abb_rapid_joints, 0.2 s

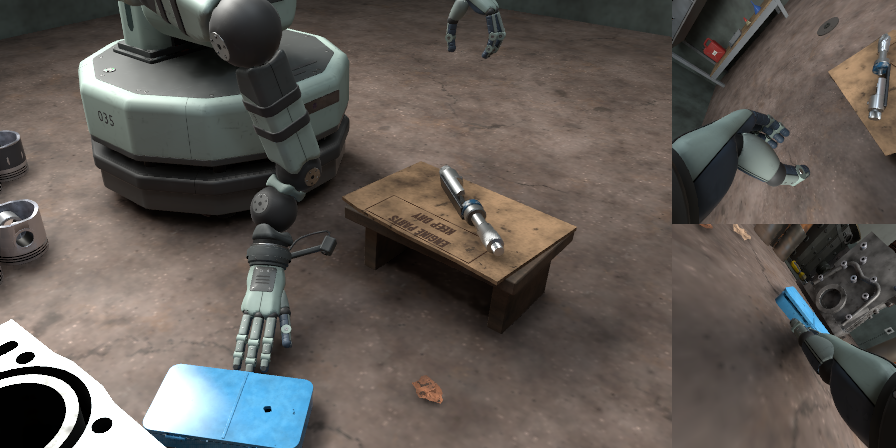R joints 86 8 18 91 58 32 65, 455 -325 -18, 12 -12 -99, 50 -85 17, 25, tips 47 87 62, 22 120 82, 4 129 85, -15 122 81. L joints 146 31 43 129 54 7 14, 459 173 306, -2 -10 -99, -97 -24 5, 47, tips 13 -9 104, 17 -69 105, 3 -69 105, -10 -69 103. Torso joints 21. Camera 970 -806 624, -54 66 -53, 77 64 0
T_ROB_R: MoveAbsJ [86.5,8.4,18.2,90.5,57.6,32.0,64.9], vmax, fine, tool0;
T_ROB_R: g_MoveTo 25.0;
T_ROB_R: Set_thumb [46.5,87.1,62.4];
T_ROB_R: Set_index [22.5,120.4,81.7];
T_ROB_R: Set_middle [4.1,129.0,85.5];
T_ROB_R: Set_ring [-14.7,122.1,81.5];
T_ROB_L: MoveAbsJ [145.5,30.6,42.6,129.4,54.2,7.1,13.5], vmax, fine, tool0;
T_ROB_L: g_MoveTo 46.7;
T_ROB_L: Set_thumb [13.0,-9.4,104.3];
T_ROB_L: Set_index [17.4,-68.6,104.9];
T_ROB_L: Set_middle [3.4,-68.9,105.2];
T_ROB_L: Set_ring [-10.0,-68.6,102.5];
Set_torso [21.1];

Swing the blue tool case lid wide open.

T_ROB_R: MoveAbsJ [86.5,9.1,17.5,89.7,56.1,31.9,63.4], vmax, fine, tool0;
T_ROB_R: Set_index [22.9,120.4,81.8];
T_ROB_R: Set_middle [4.2,129.0,85.5];
T_ROB_R: Set_ring [-14.8,122.1,81.5];
T_ROB_L: g_MoveTo 46.5;
T_ROB_L: Set_thumb [13.1,-9.7,104.3];
T_ROB_L: Set_index [17.3,-68.6,104.9];
T_ROB_L: Set_middle [3.7,-69.7,105.1];
T_ROB_L: Set_ring [-9.9,-68.8,102.5];
